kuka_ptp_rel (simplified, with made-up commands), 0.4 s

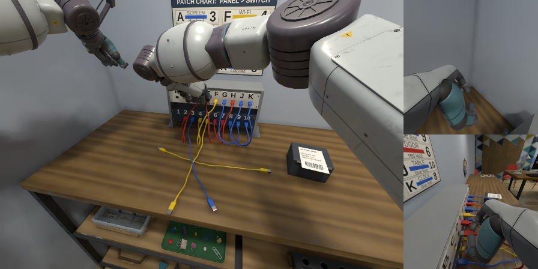R joints 144 3 -117 63 -96 110 -4, 922 -51 175, 48 -24 -85, -44 -90 1, 2, tips 25 41 133, 27 71 136, 9 56 79. L joints 151 44 -105 85 -113 66 -71, 978 256 316, 43 -37 -83, -65 -76 0, 14, tips 24 -34 133, 26 -83 135, 8 -54 93. Torso joints 288. Base. Head -5 34. Camera 264 -7 456, 83 -7 -56, -9 -100 0

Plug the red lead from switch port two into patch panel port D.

R: PTP_REL {A1 -0.41, A2 -0.53, A3 -0.39, A4 -1.87, A5 -0.54, A6 -0.30, A7 -0.97}
R: GRIP(0.0)
R: SET_thumb({thumb_x 1.0, thumb_y 4.3, thumb_z -2.1})
R: SET_index({index_x 1.8, index_y -4.1, index_z -3.1})
R: SET_middle({middle_x 0.0, middle_y 0.0, middle_z -1.2})
L: GRIP(14.4)
